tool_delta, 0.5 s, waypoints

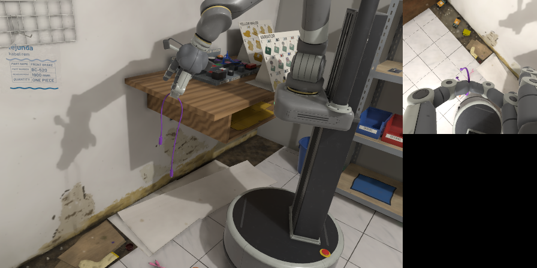R -69 339 948, -42 90 6, -6 -9 99, 0, tips 0 -12 159, 30 105 172, 0 6 161, -30 95 176. Base. Camera 1351, 3 45 89, 100 -7 0

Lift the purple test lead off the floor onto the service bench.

R519505460t500510494i500503498m500484489r500500500
